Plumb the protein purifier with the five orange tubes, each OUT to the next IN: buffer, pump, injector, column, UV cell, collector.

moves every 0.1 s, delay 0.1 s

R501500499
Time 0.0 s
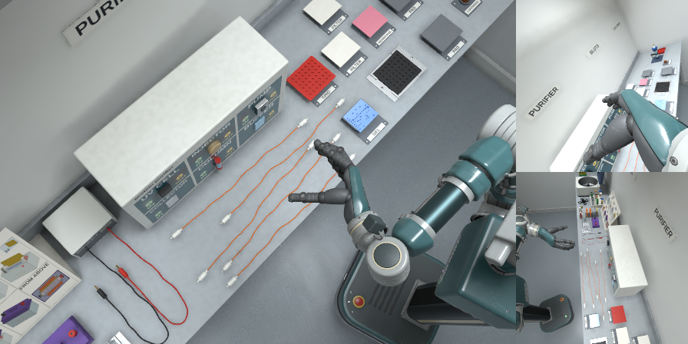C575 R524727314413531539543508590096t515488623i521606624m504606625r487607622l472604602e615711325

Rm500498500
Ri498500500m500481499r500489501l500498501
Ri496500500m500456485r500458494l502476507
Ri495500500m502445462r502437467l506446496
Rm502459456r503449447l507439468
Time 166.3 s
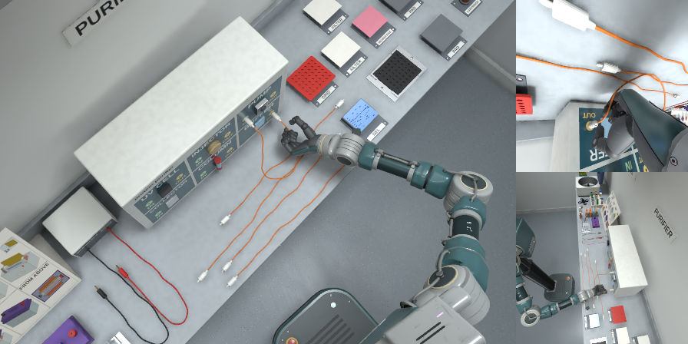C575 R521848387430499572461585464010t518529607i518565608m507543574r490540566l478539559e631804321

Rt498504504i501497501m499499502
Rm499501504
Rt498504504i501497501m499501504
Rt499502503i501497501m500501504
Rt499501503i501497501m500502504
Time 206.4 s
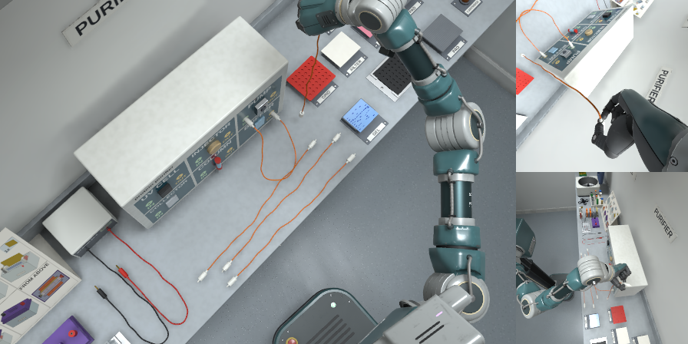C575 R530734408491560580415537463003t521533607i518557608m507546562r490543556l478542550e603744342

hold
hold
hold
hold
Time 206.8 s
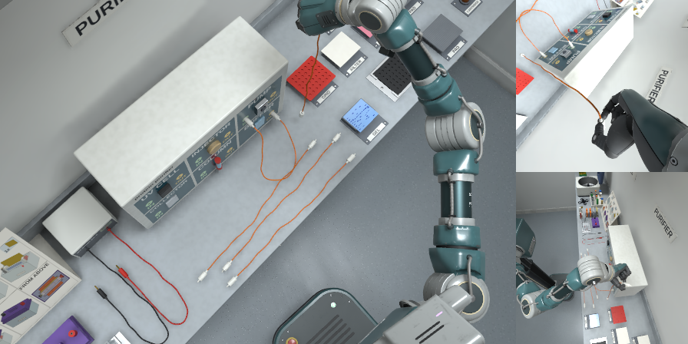C575 R530734408491560580415537463003t520533607i518557608m507546562r490543556l478542550e603744342

hold
hold
hold
R504504490
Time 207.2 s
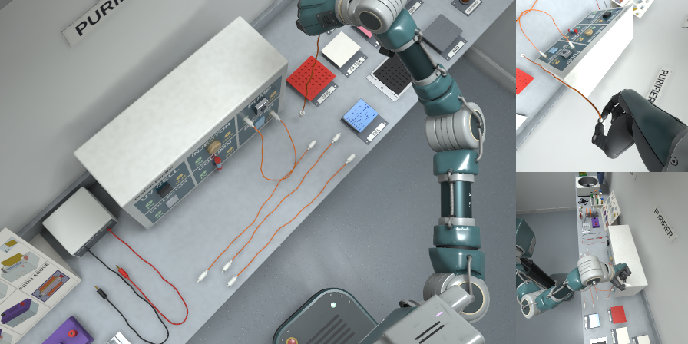C575 R530734408491560580415537463003t520533607i519557608m507546562r490543556l478542550e603744342

R509511481500499499500
R507519470501498498500t499513493e526514499
R499526460502497497500t499514492i503487492
R486530454503496495500
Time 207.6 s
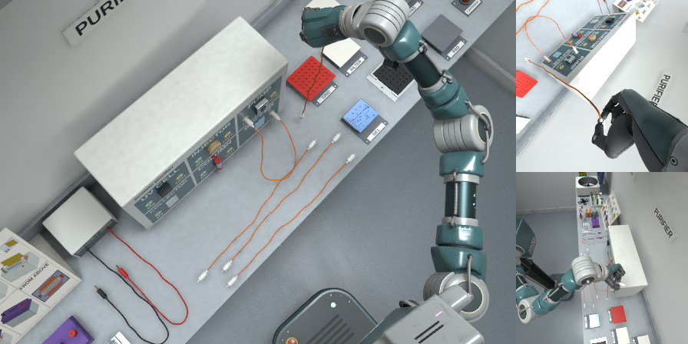C575 R533740399491559581416539462003t520533607i518557608m507546562r490543556l478542550e613750342

R475532452503495493500t500517491i503485490
R468532452503494492500t500516491
R467532453503494492500t500513493i503487492
R467532454504494493500t500512493i502488492
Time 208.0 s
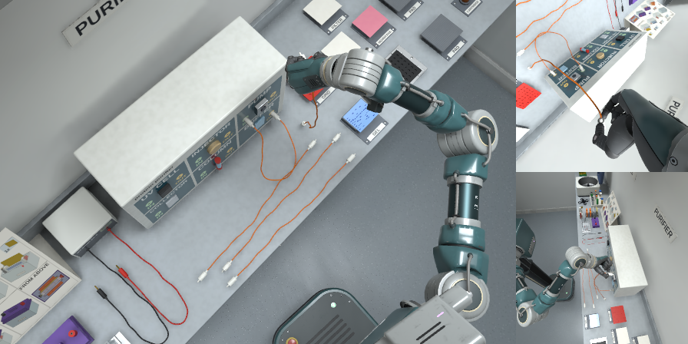C575 R522754379491555583424550458003t519533607i519557608m507546562r490543556l478542550e610755343

R466531455504494493500e476507503
R465532456504494493500e472504502
R465532457504494493500
R465534458504494492500
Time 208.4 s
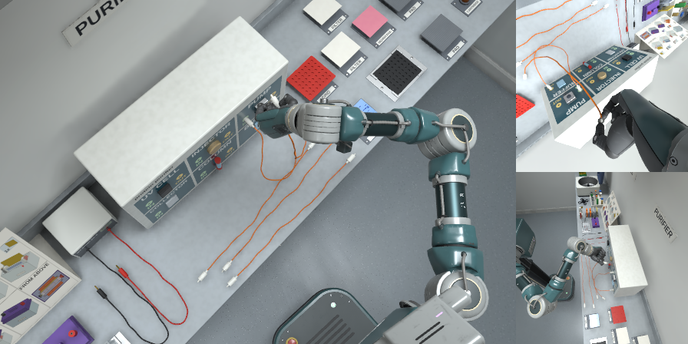C575 R507768360489551585433560456003t519533607i518557608m507546562r490543556l478542550e597757343

R466536459504494492500
R468540461504494493500
R470544464503494494500
R472547467503494494500
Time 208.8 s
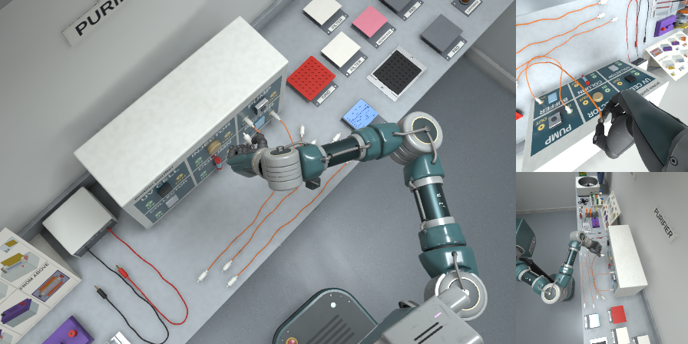C575 R494782346488547587443569455003t519533607i518557608m507546562r490543556l478542550e584761342

R473549470504495494500
R472551478504496494500
R472552488503496495500t500514492i503487491
R472543504
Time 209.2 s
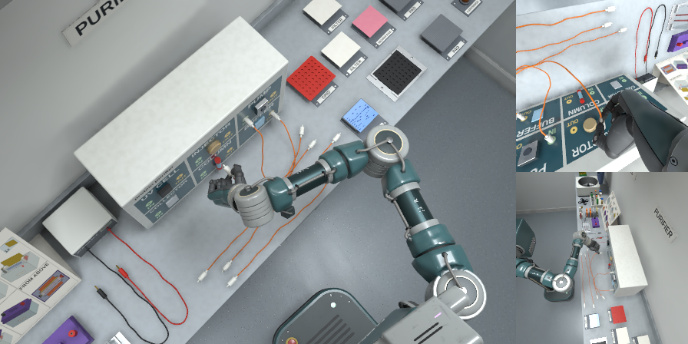C575 R482803334486544589453576455003t519533607i518557608m507546562r490543556l478542550e569770337

R474530517t500516491i503484490
R479515521500499500500t501519489i504482488m500499501
R484504517t501521486i505480485
R490498509t502523485i505478483
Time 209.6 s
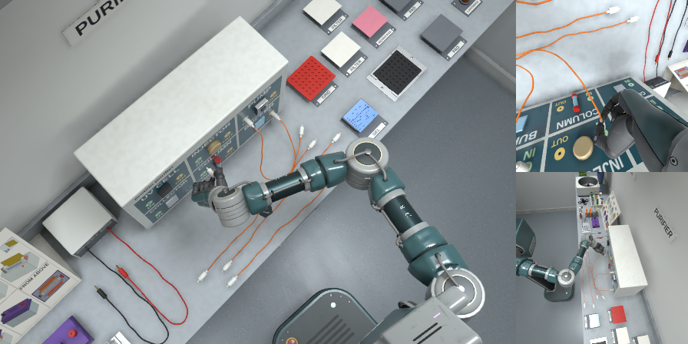C575 R470818340485543589457578455003t518533607i519557608m507545562r490543556l478542550e561776332

Rt501520488i504481486m500501499
Rt500515491i503485490m500501498r500501499l500501499
Rt500512493i503488492
Rm500499500
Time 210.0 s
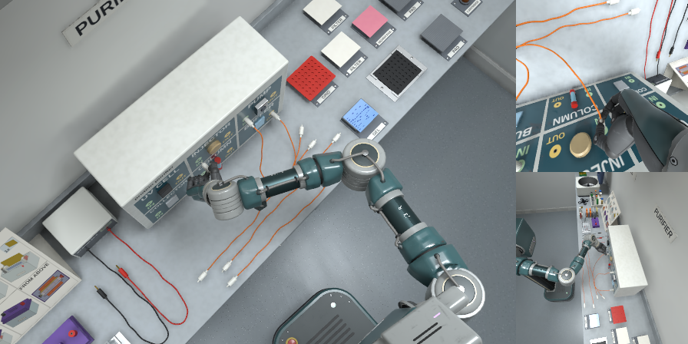C575 R468817342485543589456578455003t518533607i519557608m507546561r490544555l478542550e561776332

R500500499m500500501l501500501
hold
hold
hold
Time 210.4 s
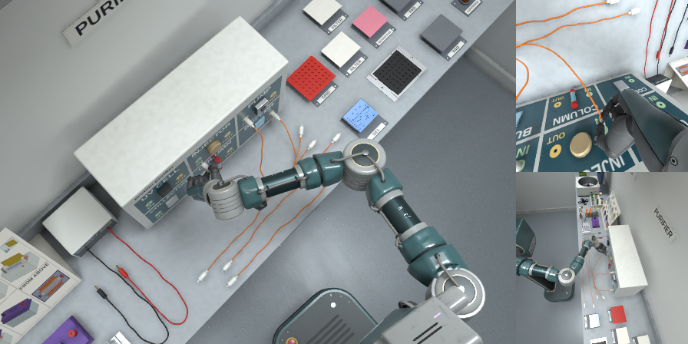C575 R468817342485543589456578455003t518533607i518557608m507546562r490544555l478543550e561776332

hold
hold
hold
hold
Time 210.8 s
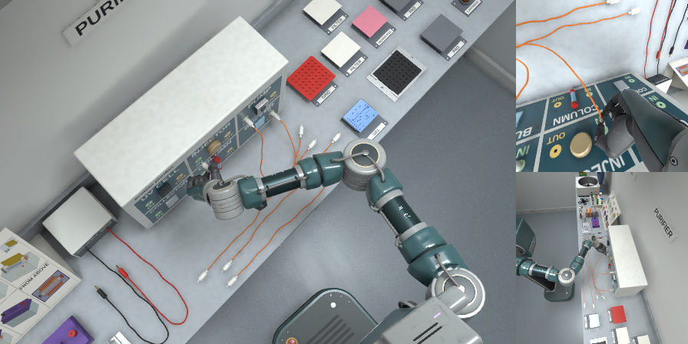C575 R468817342485543589456578455003t518533607i518557608m507546562r490544555l478543550e561776332

hold
hold
hold
hold
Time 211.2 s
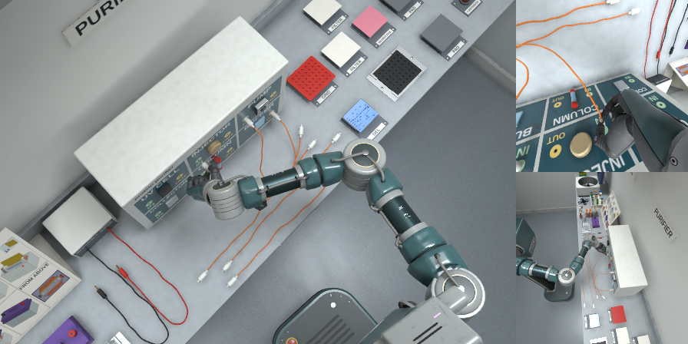C575 R468817342485543589456578455003t518533607i518557608m507546562r490544555l478543550e561776332

hold
hold
hold
hold
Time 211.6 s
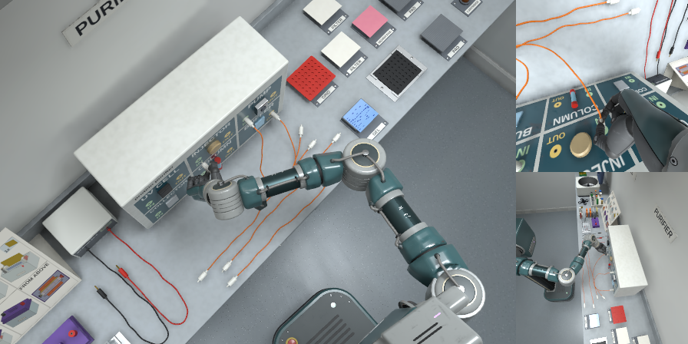C575 R468817342485543589456578455003t518533607i518557608m507546562r490544555l478543550e561776332

hold
hold
hold
hold
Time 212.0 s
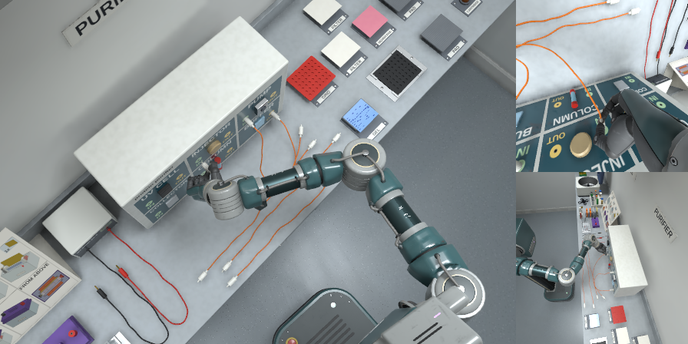C575 R468817342485543589456578455003t518533607i518557608m507546562r490544555l478543550e561776332

hold
hold
hold
hold
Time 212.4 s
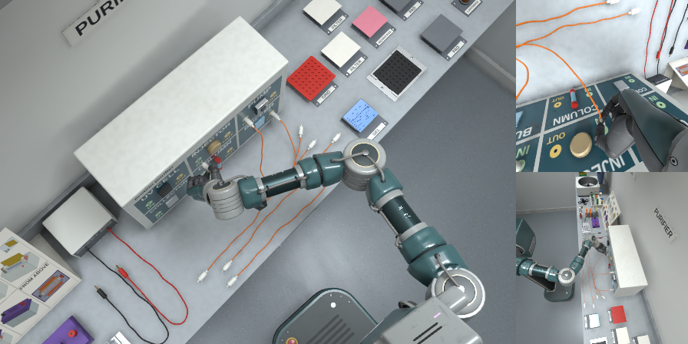C575 R468817342485543589456578455003t518533607i518557608m507546562r490544555l478543550e561776332

hold
R499499500499500499500
R497500501498500498500
R496500501498499498500
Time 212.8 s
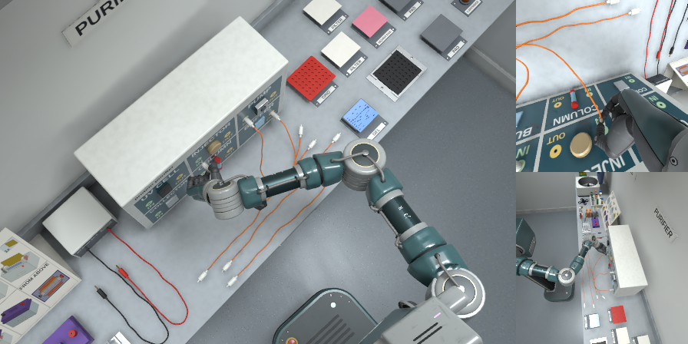C575 R468817343485545588457578454003t518533607i518557608m507546562r490544555l478543550e560775332

R496500500
R497499501
R497499501
R498499501
